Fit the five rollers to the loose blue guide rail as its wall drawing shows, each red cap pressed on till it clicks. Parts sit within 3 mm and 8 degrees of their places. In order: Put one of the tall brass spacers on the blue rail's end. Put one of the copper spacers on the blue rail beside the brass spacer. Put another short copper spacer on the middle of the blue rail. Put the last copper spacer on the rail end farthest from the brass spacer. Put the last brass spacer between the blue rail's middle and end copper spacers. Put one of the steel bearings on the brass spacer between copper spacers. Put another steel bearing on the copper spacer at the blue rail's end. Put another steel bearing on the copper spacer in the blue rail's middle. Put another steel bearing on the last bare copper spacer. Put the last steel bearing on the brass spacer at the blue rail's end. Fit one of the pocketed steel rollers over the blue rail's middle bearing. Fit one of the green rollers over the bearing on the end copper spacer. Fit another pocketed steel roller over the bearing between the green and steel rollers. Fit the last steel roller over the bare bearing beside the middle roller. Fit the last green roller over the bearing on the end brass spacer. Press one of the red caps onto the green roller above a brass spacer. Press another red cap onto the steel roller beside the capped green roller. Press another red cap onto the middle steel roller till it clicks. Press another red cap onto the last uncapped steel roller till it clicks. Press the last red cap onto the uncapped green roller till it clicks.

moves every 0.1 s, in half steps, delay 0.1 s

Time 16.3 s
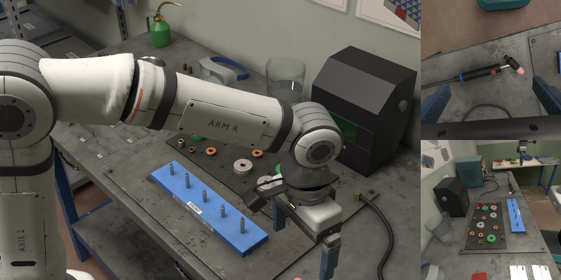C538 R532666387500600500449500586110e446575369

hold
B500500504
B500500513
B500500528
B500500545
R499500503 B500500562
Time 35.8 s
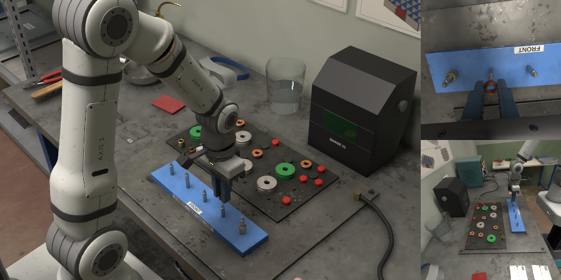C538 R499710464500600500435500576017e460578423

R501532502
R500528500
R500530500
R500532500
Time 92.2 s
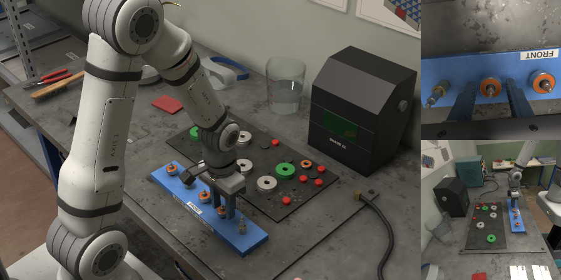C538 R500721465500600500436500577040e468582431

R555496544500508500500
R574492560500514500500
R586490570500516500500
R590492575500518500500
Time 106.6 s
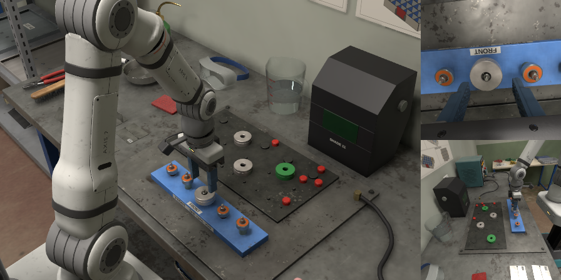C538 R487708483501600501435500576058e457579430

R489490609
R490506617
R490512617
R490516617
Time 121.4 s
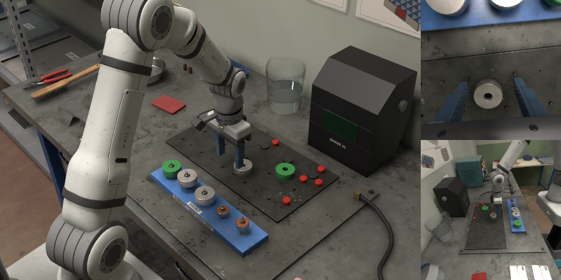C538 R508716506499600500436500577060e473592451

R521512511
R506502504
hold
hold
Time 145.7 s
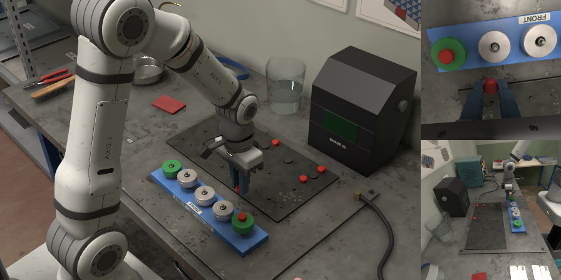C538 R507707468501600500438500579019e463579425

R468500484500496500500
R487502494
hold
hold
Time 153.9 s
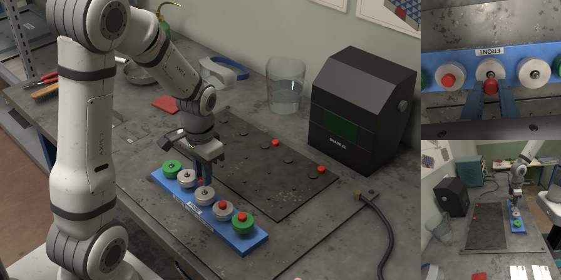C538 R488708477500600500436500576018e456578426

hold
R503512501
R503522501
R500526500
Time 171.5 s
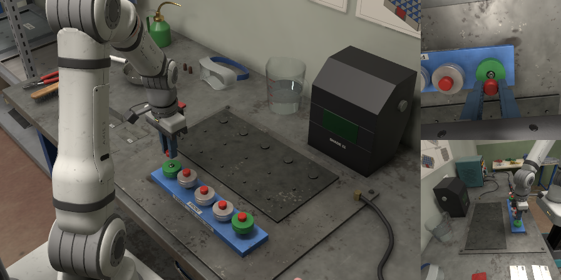C538 R466708503500600500436500576019e451582441

R500528500
R500522500
R500520500
R500518500
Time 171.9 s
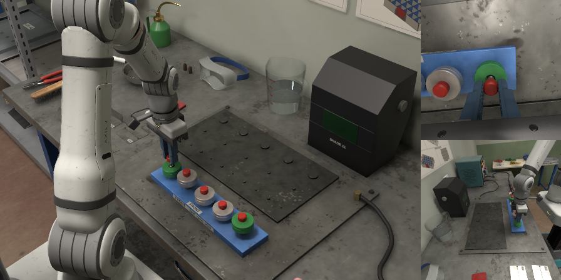C538 R466713503500600500436500577019e452584445

R500516500
R500514500
R500512500
R500512500
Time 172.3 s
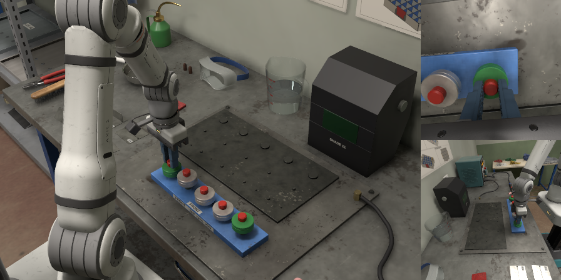C538 R466716503500600500436500577019e452585447

hold
R500510500
R500502500
R500496500
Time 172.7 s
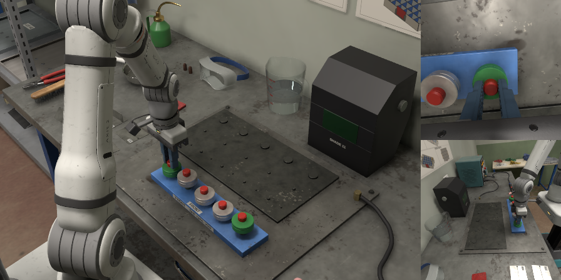C538 R466716503500600500436500577019e452585447

R500494500
hold
hold
R500500500
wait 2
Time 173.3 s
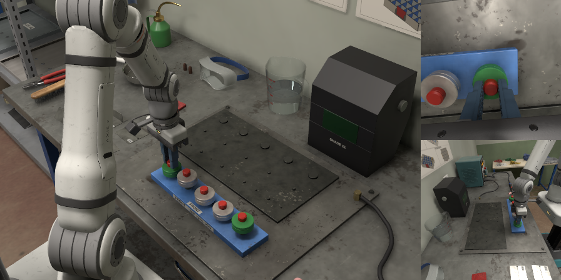C538 R466716503500600500436500577019e452585447

hold
R500500500500500500511
hold
hold
hold
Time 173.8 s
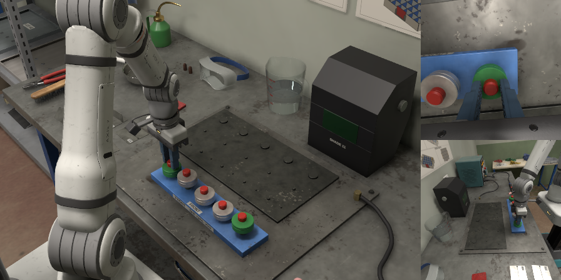C538 R466716503500600500436500577030e452585447

R499490498
R500468500
R500442500
R497420497
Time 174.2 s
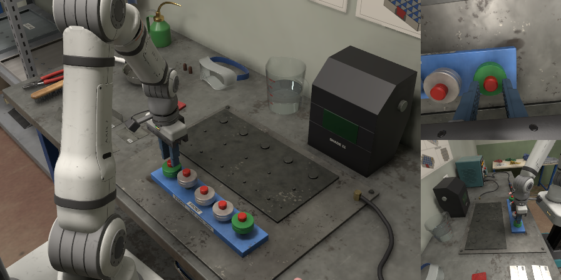C538 R466710503500600500436500577030e451583442

R493408492
R484404487
R478412482
R475432479
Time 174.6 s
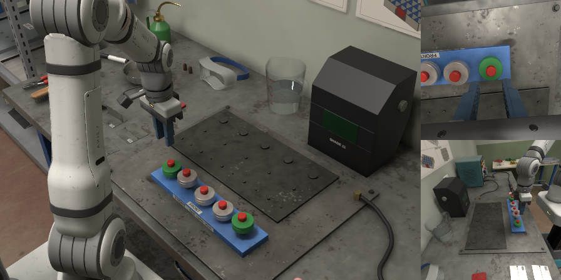C538 R463692501500600500436500577030e447577428

R480456482
R490480491
R497494497
hold
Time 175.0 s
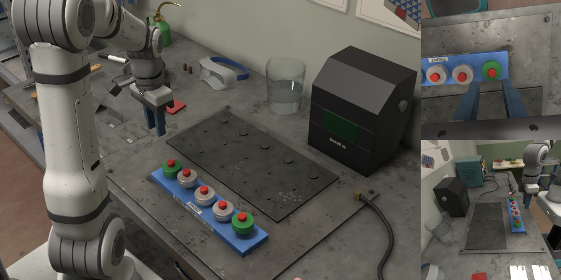C538 R461686499500600500436500577030e445576422

R500500500
hold
hold
hold
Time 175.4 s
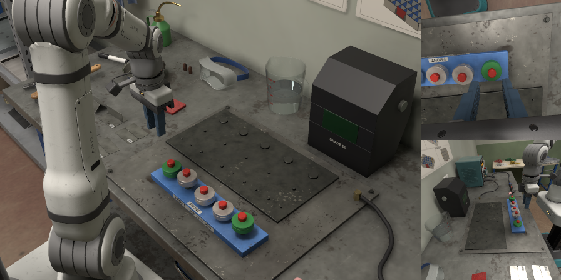C538 R461686499500600500436500577030e445576423

hold
hold
hold
hold
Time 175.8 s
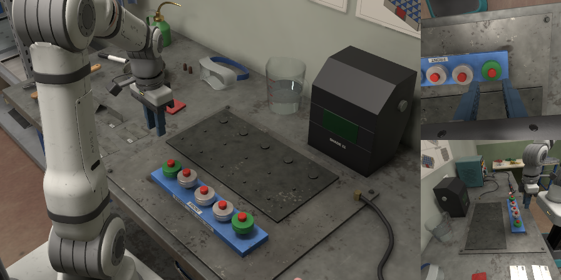C538 R461686499500600500436500577030e445576423

done
